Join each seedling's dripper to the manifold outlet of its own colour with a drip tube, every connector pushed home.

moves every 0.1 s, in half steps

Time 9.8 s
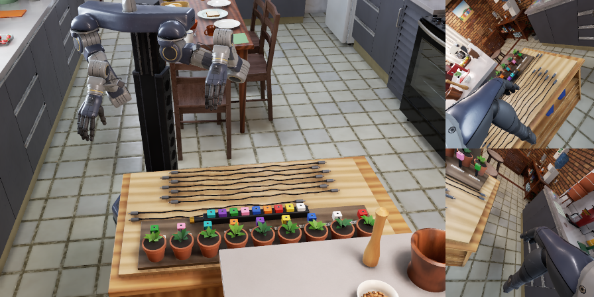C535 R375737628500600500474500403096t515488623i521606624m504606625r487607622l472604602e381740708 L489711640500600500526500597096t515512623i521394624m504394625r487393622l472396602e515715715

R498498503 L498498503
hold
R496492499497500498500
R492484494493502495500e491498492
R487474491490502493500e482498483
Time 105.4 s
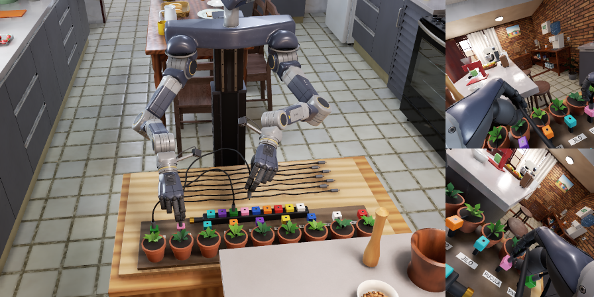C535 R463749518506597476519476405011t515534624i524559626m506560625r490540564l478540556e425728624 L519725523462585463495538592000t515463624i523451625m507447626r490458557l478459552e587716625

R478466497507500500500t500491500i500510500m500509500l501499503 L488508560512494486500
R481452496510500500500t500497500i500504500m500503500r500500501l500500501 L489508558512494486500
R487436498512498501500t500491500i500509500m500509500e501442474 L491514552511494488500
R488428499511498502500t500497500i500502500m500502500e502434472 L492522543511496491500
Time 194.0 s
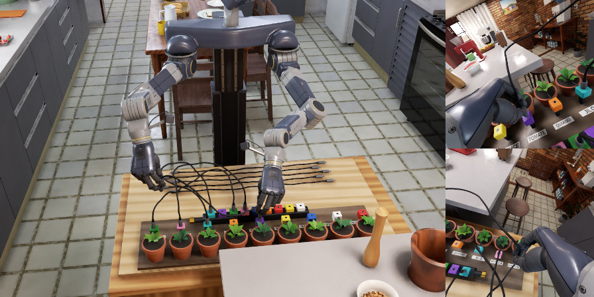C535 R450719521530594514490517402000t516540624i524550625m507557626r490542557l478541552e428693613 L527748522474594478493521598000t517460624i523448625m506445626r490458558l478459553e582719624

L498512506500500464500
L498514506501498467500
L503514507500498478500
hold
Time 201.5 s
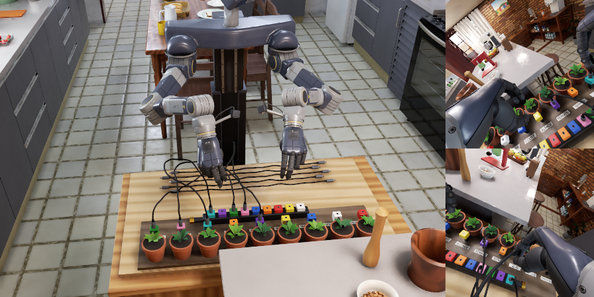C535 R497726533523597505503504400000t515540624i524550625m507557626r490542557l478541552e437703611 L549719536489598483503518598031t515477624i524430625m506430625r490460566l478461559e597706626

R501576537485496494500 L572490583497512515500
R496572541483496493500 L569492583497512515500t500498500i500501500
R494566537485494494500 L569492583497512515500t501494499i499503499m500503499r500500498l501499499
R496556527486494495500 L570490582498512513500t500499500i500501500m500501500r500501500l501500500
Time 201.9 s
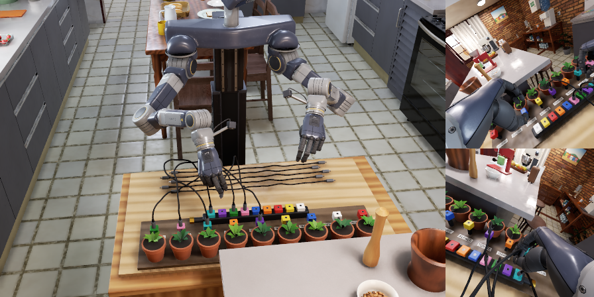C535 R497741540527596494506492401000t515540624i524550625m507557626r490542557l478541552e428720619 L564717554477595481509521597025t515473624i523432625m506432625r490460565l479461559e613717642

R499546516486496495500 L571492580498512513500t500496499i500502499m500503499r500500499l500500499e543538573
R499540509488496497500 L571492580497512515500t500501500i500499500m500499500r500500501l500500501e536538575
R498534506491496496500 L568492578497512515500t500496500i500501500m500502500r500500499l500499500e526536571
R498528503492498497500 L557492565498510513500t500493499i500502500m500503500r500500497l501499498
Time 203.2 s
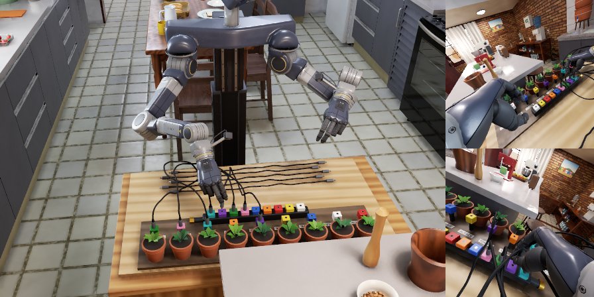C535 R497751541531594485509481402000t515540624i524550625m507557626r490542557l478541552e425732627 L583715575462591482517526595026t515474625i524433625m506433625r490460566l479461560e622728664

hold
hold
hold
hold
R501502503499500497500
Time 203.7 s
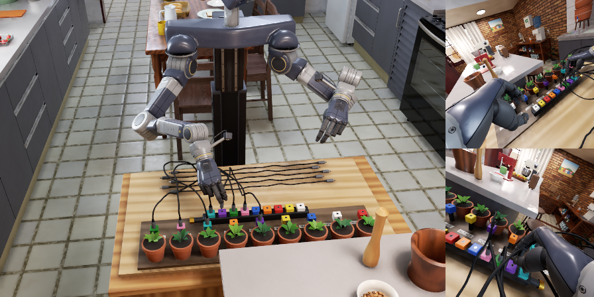C535 R497751541531594485509481402000t515540624i524550625m507557626r490542557l478541552e425732627 L582715575462591482517526595026t515474625i524433625m506433625r490460566l479461560e622729664

R501508503501500496500
R499508502
R499506502
R499504502
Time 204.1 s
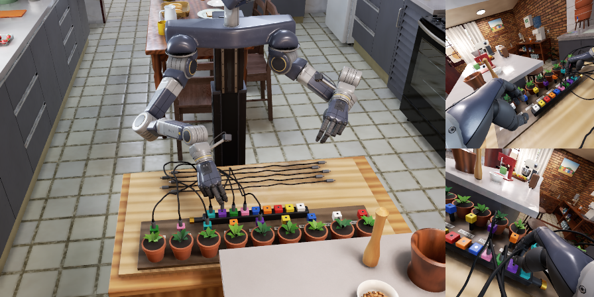C535 R497753541532593485509482402000t515540624i524550625m507557626r490542557l478541552e425733628 L582715575462591482517526595026t515474625i524433625m506433625r490460566l479461560e622729664

R499504504
R499506504
R499506502
R499506502
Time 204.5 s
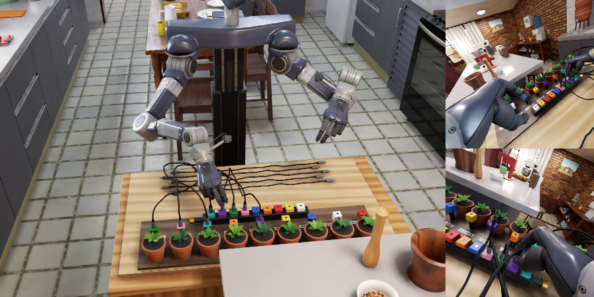C535 R497754541532593485509481402000t516540624i524550625m507557626r490542557l478541552e425734628 L582715575462591482517526595026t515474625i524433625m506433625r490460566l479461560e622729664

R499508502
Re498498499
hold
R499506502499500509500
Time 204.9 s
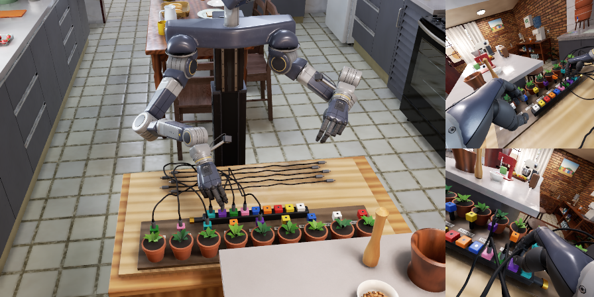C535 R497755541532594485509481402000t516540624i524550625m507557626r490542557l478541552e425734628 L582715576462591482517526595026t515474625i524433625m506433625r490460566l479461560e622729664

R501506503495500521500
R502508504494500527500
R502508504494500527500
R499510504495502525500
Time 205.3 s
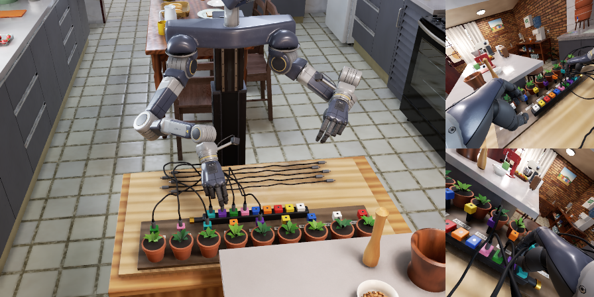C535 R497755541514597480513478403000t516541624i524550625m507557626r490542557l478541552e426731626 L582715576462591482517526595026t515474625i524433625m506433625r490460566l479461560e622729664

R498510503496502524500
R499510502497500515500
hold
R497508501501500503500
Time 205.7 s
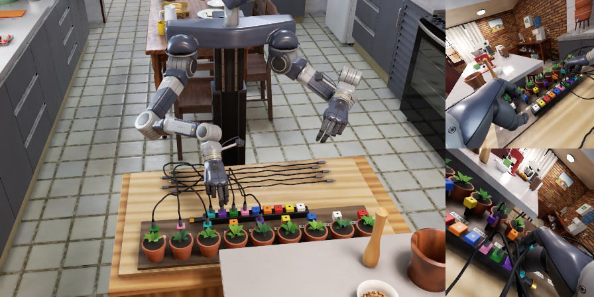C535 R497755541506597478514477404000t516541624i524550625m507557626r490542557l478541552e428730624 L582715576462591482517526595026t515474625i524433625m506433625r490460566l479461560e622729664

Re499494497
hold
R496508502
Rt500508497i499497499m499493497
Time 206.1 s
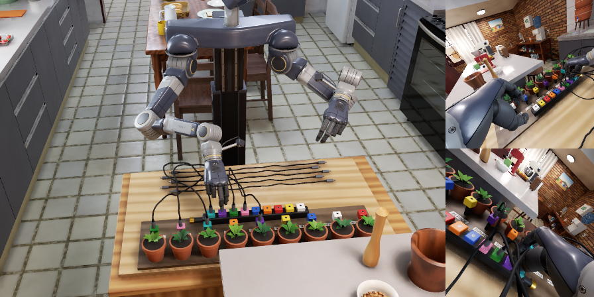C535 R497755541505597477515477404000t516541624i524551625m507557626r490542557l478541552e428729623 L582715576462591482517526595026t515474625i524433625m506433625r490460566l479461560e622729664

R496510502t500509497i499496499r499501499l500500499
R496512502
R497516501
R497522501
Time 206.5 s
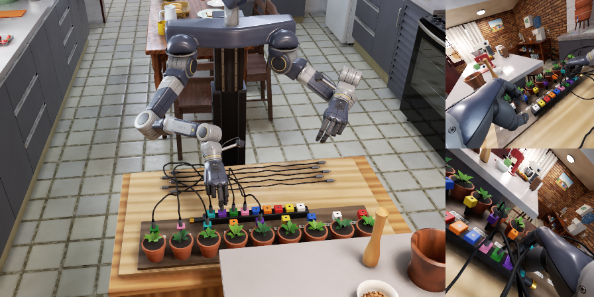C535 R497756541505597477515477404000t516543623i524551625m506558626r489543556l478541551e428729624 L582715576462591482517526595026t515474625i524433625m506433625r490460566l479461560e622729664

R496528502
R496534502
R496536499
R496536499
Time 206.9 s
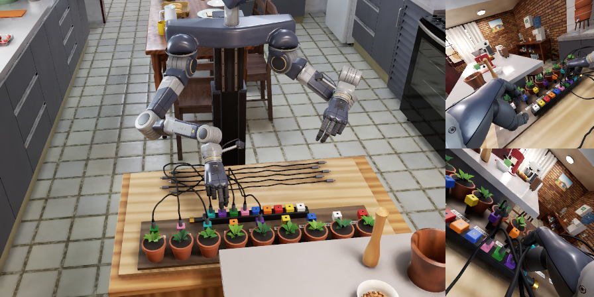C535 R497758541505597476515476404000t517543623i524551625m506558626r489543556l478541551e428731624 L582715576462591482517526595026t515474625i524433625m506433625r490460566l479461560e622729664

hold
R496530499
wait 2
R496524499
R496518502
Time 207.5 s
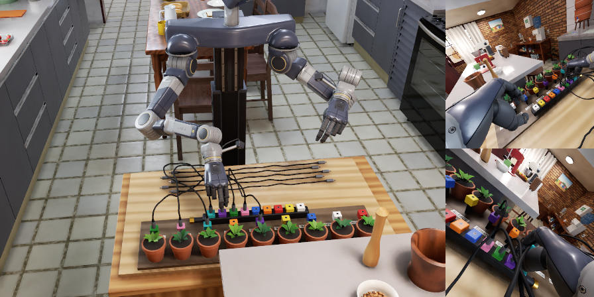C535 R497758541505597476515476404000t517544623i524551625m506558626r489543556l478541551e428731624 L582715576462591482517526595026t515474625i524433625m506433625r490460566l479461560e622729664

R496508502502500501500
R497498505500500500500
R497494505t499503499i499499499m500494498r500500502l501500501
R497492505t499497500i499503499m500497498r501497504l501498505
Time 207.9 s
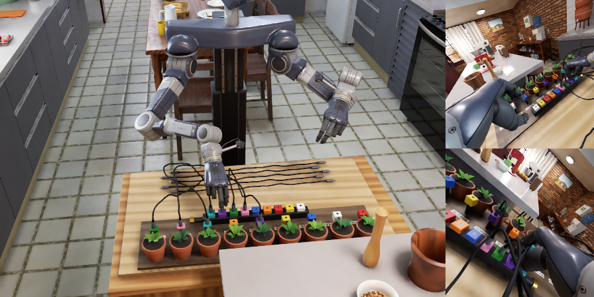C535 R497757541505597477515476404000t516543623i524551625m506558626r489543557l478541551e428731624 L582715575462591482517526595026t515474625i524433625m506433625r490460566l479461560e622729664

R492488504498500499500t499487501i500513500m500506499r500498508
R488484504t499493501i500506500m500500499l501498506
R483472500503500499500t499488501i500511501m501508500r500500504e488478492
R478458497509500501500t500496500i500504500m500503500r500500502l500500502
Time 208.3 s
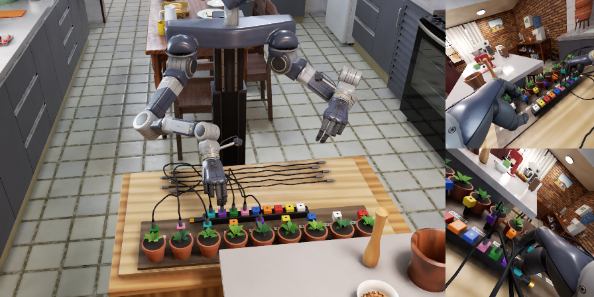C535 R495754542506597477515476404014t515533625i524562626m506561625r490540565l479539558e426729624 L582715576462591482517526595026t515474625i524433625m506433625r490460566l479461560e622729664

R477442494511500502500t500492500i499508500m500508500l500500501
R485430497512500501500t500498500i500502500m500502500r500500501
R488420499510500500500t500495500i500504500m500505500
R487414501507500500500e501444477
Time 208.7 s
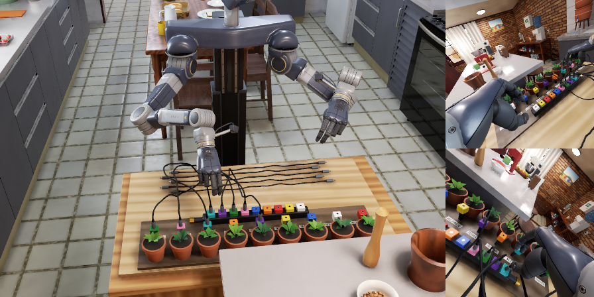C535 R491739541505599485515484402026t515527625i524567625m506568625r490540566l479539559e425720620 L582715575462591482517526595026t515474625i524433625m506433625r490460566l479461560e622729664

R487414501t500496500i500503500m500503500e499444480
R490418500i500502500
R492440502m500501500
R494462501
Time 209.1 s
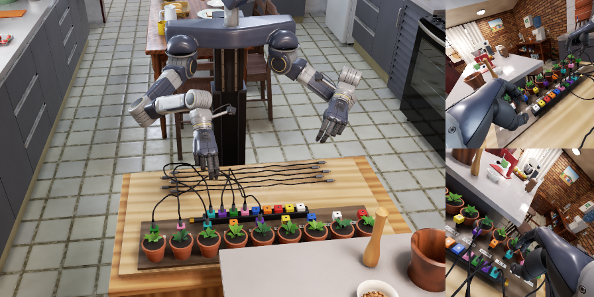C535 R489723540505599486515486402032t515523625i524570625m506571625r490540566l479539559e425709616 L582715575462591482517526595026t515474625i524433625m506433625r490460566l479461560e622729664

R497482501
hold
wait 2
R498500503
R499500504
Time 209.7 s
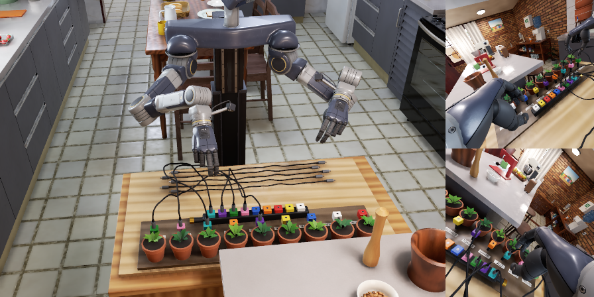C535 R489721540505599486515486402033t515523625i524571625m506571625r490540566l479539559e426708616 L582715575462591482517526595026t515474625i524433625m506433625r490460566l479461560e622729664

R507498514501498498500 L501506506501498498500
R517496531505494496500t500502500m500499500 L506516509502498497500t500499500i500501500m500501500
R533492554509492494500t500501500i500499500 L514530515505496493500
R548488571513490492500t500501500e508498496 L520542521507492490500t500498500
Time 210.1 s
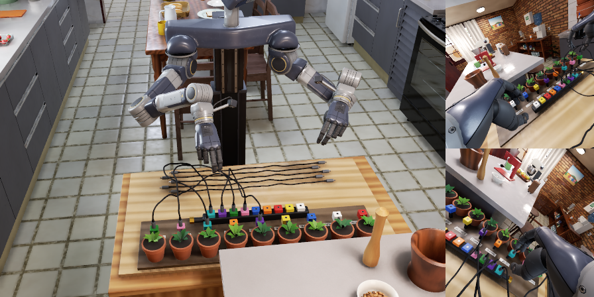C535 R493720547508599490518489402031t515524625i524570625m506570625r490540566l479539559e426709616 L584718577465592483515524596025t515473625i524433625m506433625r490460566l479461560e622730666

R557486583516486491500t500505499i500497499m500498499r500500499e512496493 L524552526508490488500t500499500
R558490585516486491500t500502500i500497500m500497500r501500500e516504494 L530558527509488487500t500499500
R556504582513488492500t500504500i500499500m500498500r500500499e518510495 L531564529509488487500i500501500m500501500
R554520573508488496500t501507498i499497499m500497499r500500497l500501498 L530564527509490487500i501500500
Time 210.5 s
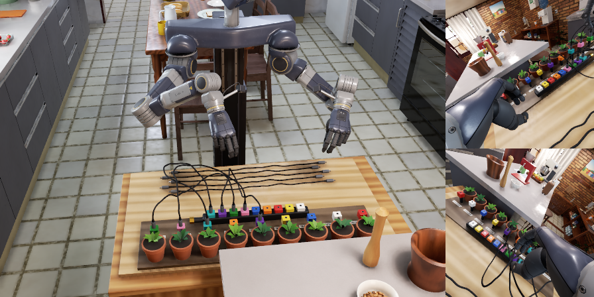C535 R505718562514599500526497403026t515527624i524568625m506568625r491540566l479539559e429710615 L590729582474595486510517598023t515472625i524434625m506434625r490460566l479461560e621736674

R551546564504490501500t500499500i500499500m500499500r499500500l500500501 L528562526509490487500t500495499i500502500m500502500r500500499l500500499
R549566555499492504500i500500501l500500501 L528562526510488485500t500499500r500499500l501500500e494520534
R549578553495492507500m500501501r500500502 L529564529510488485500t500496499m500502499e492520536
R549580553494492508500 L529562529509490487500t500501500m500501500r500500501e486522534
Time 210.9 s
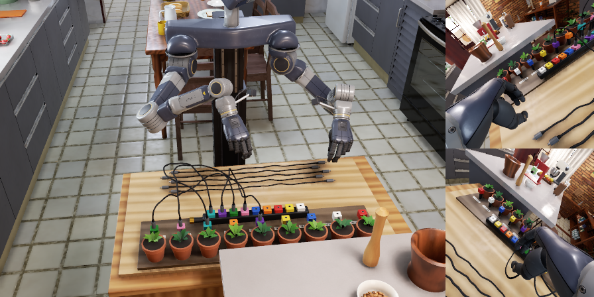C535 R518732577512599502533498406025t515527624i524567626m506567625r490540566l478539560e433717615 L598746588486599492502509600018t515469624i524436625m506436625r490459566l479461560e619741682

R549580553495492507500 L530562527509490487500t500497499i500502499m500502499r500500499l500500499e483524532
R548580550495492507500 L530562527510488485500t500502500i500501500m500499500r500501500l499500500e483522529
R545580548495494507500 L525556524509490487500t500497500i500502500m500501500r500500499l500500499e483520525
R543572546495494507500 L520546521507492490500t500494498i500503499m500503499r500500497l500500498e485516521
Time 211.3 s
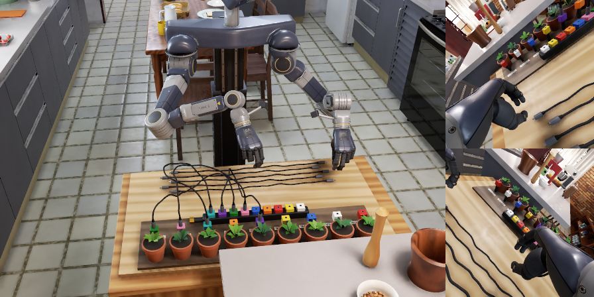C535 R528750588506600499539497408026t515526624i524567626m506567625r490540566l478539560e440724616 L605759594496600498494502600017t515469624i524437625m506437625r490460566l478461559e615746689

R531554536497494505500 L514532515506494492500t500492498i499504499m500504499l501500497
R520534523496496502500 L508518510502496494500t499503501i500499501m500499501r500500501l500500501
R508516513 L503508507
R499504504 L499500504501500498500t500506502m500498501
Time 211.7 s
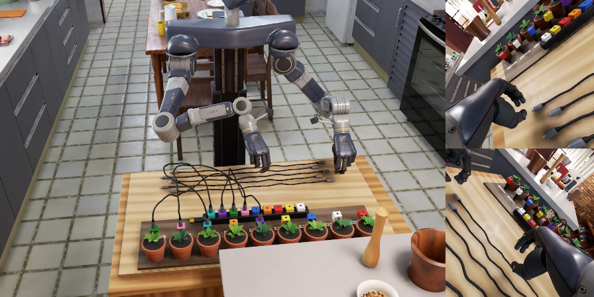C535 R534758593504600497541496409026t515526624i524567626m506567625r490540566l478539560e444728617 L607765596500600500491500600012t515465623i523439625m506438625r490460564l479461558e613748691

R497500501 Lr500500501
L497498501
hold
hold
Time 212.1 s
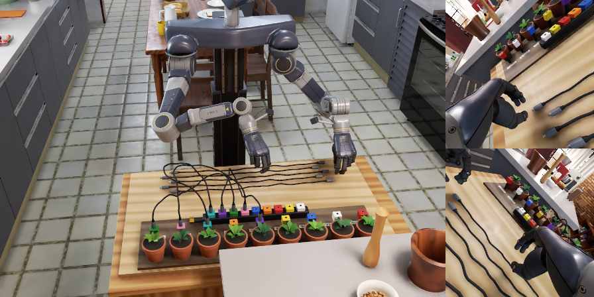C535 R534759593504600497541496409026t515526624i524567626m506567625r490540566l478539560e444728617 L608765596500600501491500600017t515469625i524438626m506437625r490460566l478461559e613748691

L494504501
L487514501
L480526501500502500500
L476534500500504500500
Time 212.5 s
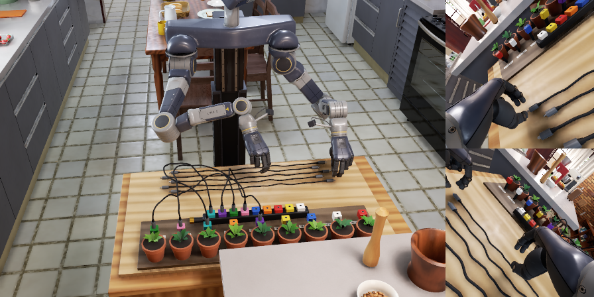C535 R534758593504600497541496409026t515526624i524567626m506567625r490540566l478539560e444728617 L605769596500600501492499600017t515469625i524438626m506437625r490460566l478461559e611750692

L479534498
L486532500
L492526502
L496518502
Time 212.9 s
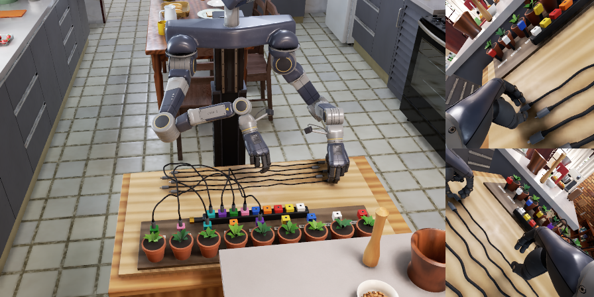C535 R534758593504600497541496409026t515526624i524567626m506567625r490540566l478539560e444728617 L602776596500600501493499600017t515469625i524438626m506437625r490460566l478461559e607753693

L498510503
L498506503
hold
L499500502
Lt500495500i500505500m500504500
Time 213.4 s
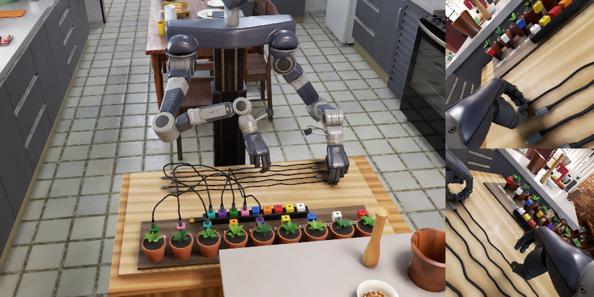C535 R534758593504600497541496409026t515526624i524567626m506567625r490540566l478539560e444728617 L602777596500600500493500600017t515469625i524438626m506437625r490460566l478461559e605754694

Lt500494500i500506500m500505500
Lt500494500i500507500m500505500
Lt500499500i500504500m500505500
Lt500493498i499505498m500503499
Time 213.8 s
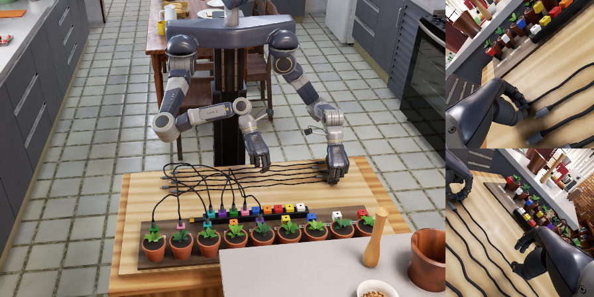C535 R534758593504600497541496409026t515526624i524567626m506567625r490540566l478539560e444728617 L603777596500600500493500600009t515466625i524442627m506442626r490460566l478461559e606754694

Lt501486495i498507497m500505497r500500497l501500498
Lt502480493i498509496m499507496
Lm499507496r500500497l501500497
Li498510496m499508496r500500497
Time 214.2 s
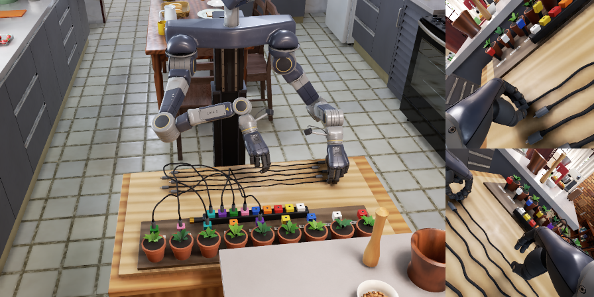C535 R534758593504600497541496409026t515526624i524567626m506567625r490540566l478539560e444728617 L602777596500600500493500600007t515465624i524442626m506442625r490460563l479461557e605754694

Lr500500497l501500498
Lr500500497l500500498
hold
Li499510497r500500497l500500498
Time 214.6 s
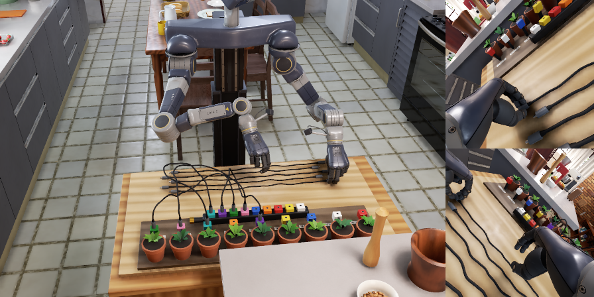C535 R534758593504600497541496409026t515526624i524567626m506567625r490540566l478539560e444728617 L602777596500600501493499600007t515465625i523443626m506442625r491460559l479461554e605754694

L499498502
L499490502r499499498l500499498
L497478501497502501500
L497454498494504501500e523484491
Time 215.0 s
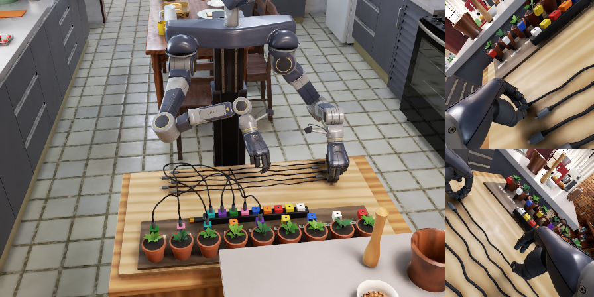C535 R534758593504600497541496409026t515526624i524567626m506567625r490540566l478539560e444728617 L602775596500600500494500600007t515465625i524443626m506442625r490460557l479460552e606754693

L496432495492504504500r500499499l500499499e531476487
L494414491487508508500e530474484
L492404487480512511500e529474486
L493400486478512511500r500498499l500499499e530474484
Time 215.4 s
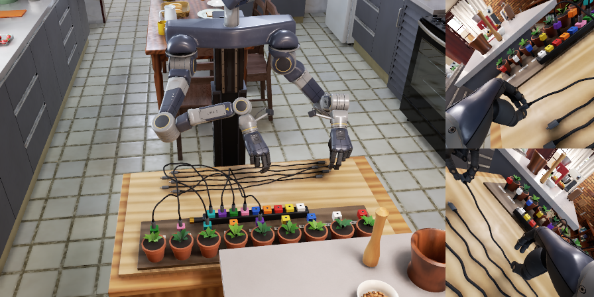C535 R534759593504600497541496409026t515526624i524567626m506567625r490540566l478539560e444728617 L601755592493599488500512599007t515465625i524443626m506442625r490459556l478459551e613748691

L494396484477512513500e527472482
L492396483477514513500e526472479
L491398484477514513500e525470478
L491398484477514513500
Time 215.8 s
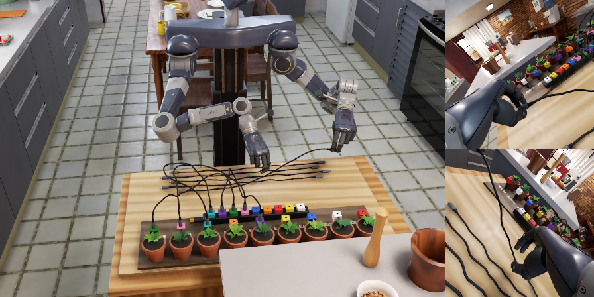C535 R534758593504600497541496409026t515526624i524567626m506567625r490540566l478539560e444728617 L599732588482595473508529595007t515465625i524443626m506442625r490457556l478458551e619742686

L491398484477514513500
L492398487479512513500
L492398490480510511500e524462472
L492396494482510509500e524456472
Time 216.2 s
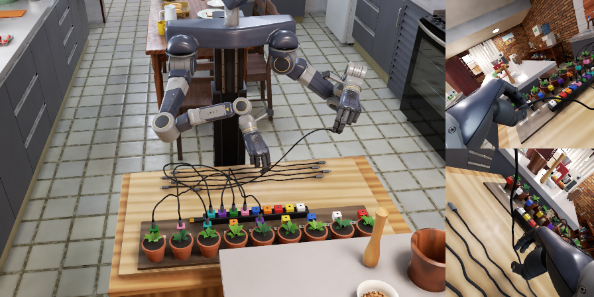C535 R534759593504600497541496409026t515526624i524567626m506567625r490540566l478539560e444728617 L598713585472588462513543590007t515465625i524443626m506442625r490457556l478458551e623735680

L491396499484510509500e520456470
L491396499484510509500e519454469
L491398499484508509500e517454468
L489396498484508509500e514452466
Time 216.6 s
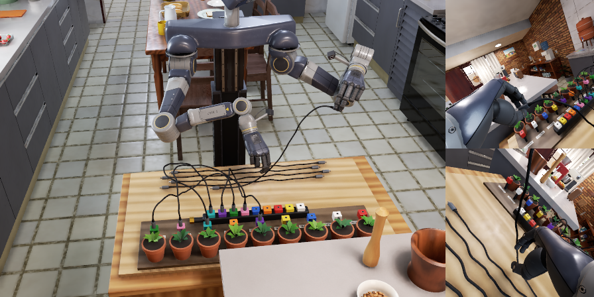C535 R534759593504600497541496409026t515526624i524567626m506567625r490540566l478539560e444728617 L596687583463580454517555582007t515465625i524443626m506442625r490457556l478458551e628724674

L489396498484508509500e511450466
L491396499484508509500e508450467
L491396499484510509500e505450467
L489398498484510509500t503481493e503448468
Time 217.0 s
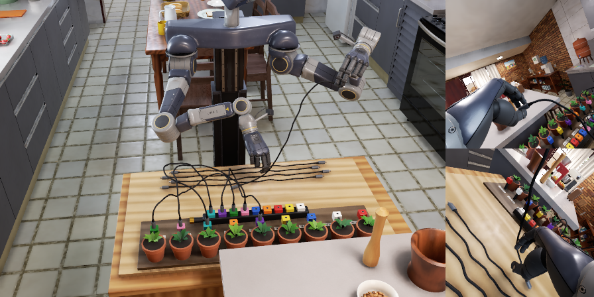C535 R534758593504600497541496409026t515526624i524567626m506567625r490540566l478539560e444728617 L594664582454572448518565574007t515465625i524443626m506442625r490457556l478458551e630713667

L489404498486508507500
L491416499489504505500
L493432500492502504500
L493454503496502502500
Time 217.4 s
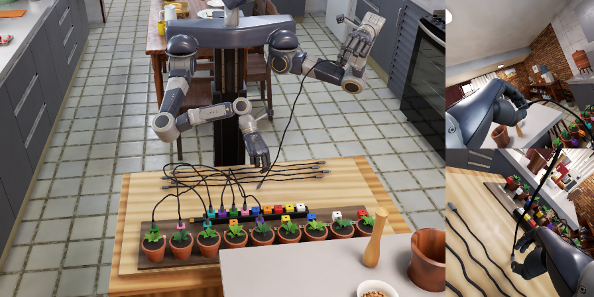C535 R534759593504600497541496409026t515526624i524567626m506567625r490540566l478539560e444728617 L593647581450567445518571568007t515465624i524443626m506442625r490457556l478458551e630702661

L496474502
L496488502
hold
L496498502
